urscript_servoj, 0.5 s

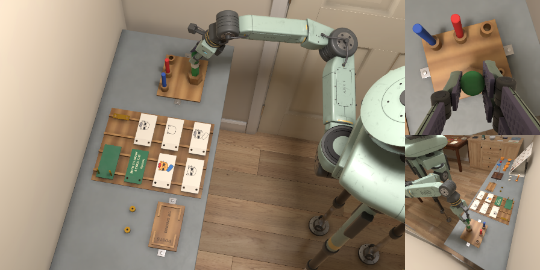R joints 71 105 -74 100 -85 81 30, 786 -150 155, 42 2 -91, 5 -100 0, 23. Torso joints 548. Base. Camera 313 731 1579, 20 -40 -90, -88 -47 2
servoj([1.2394, 1.8315, -1.2910, 1.7409, -1.4768, 1.4117, 0.5161])
rq_move(205)
set_torso([0.548])
set_base([0.000, 0.000, 0.0000])

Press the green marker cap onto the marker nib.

servoj([1.2421, 1.8270, -1.2961, 1.7489, -1.4833, 1.4052, 0.5195])
rq_move(160)
